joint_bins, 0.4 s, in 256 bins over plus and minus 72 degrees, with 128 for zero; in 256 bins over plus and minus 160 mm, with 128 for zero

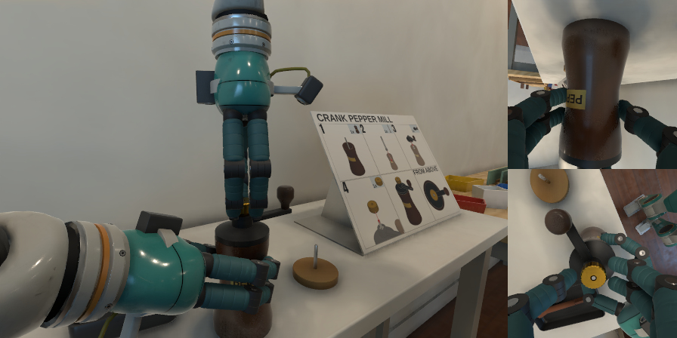R joints 110 79 -94 122 -74 77 97, 380 -229 153, 0 0 -100, -82 57 0, 32, tips 0 -25 145, 12 25 147, -12 24 146. L joints 70 25 -74 103 -135 25 112, 379 -223 75, 14 -90 -40, 99 16 -1, 46, tips 0 32 145, 12 -31 146, -12 -33 146. Torso joints 479. Base. Camera 177 -62 231, 73 -66 -17, -67 -74 0

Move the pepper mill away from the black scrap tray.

125 128 132 128 128 130 37 66 128 128 128 128 128 128 128 129 129 128 128 128 128 128 128 128 63 128 128 128 128 128 128 128 128 128 127 128 128 128
